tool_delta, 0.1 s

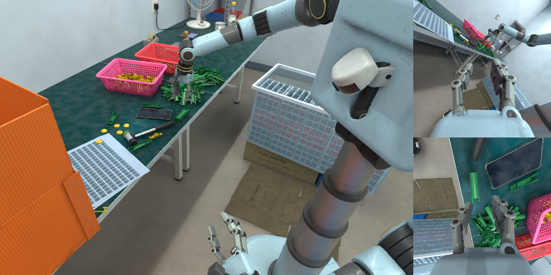R -88 640 1060, -13 99 10, -89 -16 43, 42. L 58 581 370, -33 0 94, 71 -66 25, 40. Camera 744, 3 64 77, 100 -5 0

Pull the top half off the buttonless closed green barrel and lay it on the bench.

R505487538514503501498 L500500501
